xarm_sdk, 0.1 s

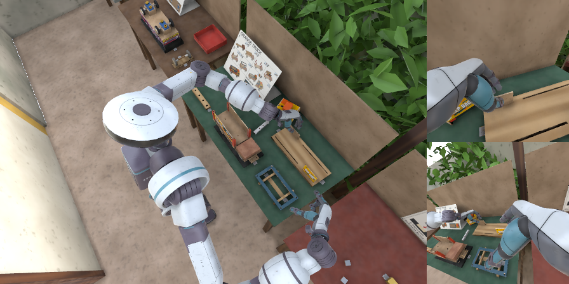R 448 -505 330, 0 76 -65, 100 0 0, 79, tips 21 -10 153, 22 125 154, 8 54 93. L 751 -130 104, 10 -40 -91, -99 -1 -11, 21, tips 21 -37 153, 30 -79 154, 5 -79 154. Base. Camera 54 -559 1574, 16 39 -91, 84 -54 -9
right.set_servo_cartesian([447.5, -505.3, 330.0, 180.0, -49.6, 90.2])
right.set_gripper_position(567)
right.move_thumb(21.1, -10.0, 152.8)
right.move_index(21.7, 125.3, 154.2)
right.move_middle(8.5, 54.2, 92.8)
left.set_servo_cartesian([751.3, -130.4, 104.1, -173.4, -23.7, -92.2])
left.set_gripper_position(149)
left.move_thumb(21.2, -37.5, 152.9)
left.move_index(30.0, -78.8, 154.3)
left.move_middle(5.4, -78.6, 154.0)
base.move(0.0, 0.0, 0.0)

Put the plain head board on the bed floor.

right.set_servo_cartesian([447.5, -505.3, 330.1, 180.0, -49.6, 90.2])
right.set_gripper_position(569)
right.move_index(21.6, 125.6, 154.1)
left.set_servo_cartesian([753.1, -134.1, 91.2, -173.2, -23.8, -92.2])
left.set_gripper_position(152)
left.move_thumb(21.2, -36.5, 152.9)
left.move_index(30.0, -79.8, 154.3)
left.move_middle(5.4, -79.6, 154.0)
base.move(0.0, -0.1, 0.0)
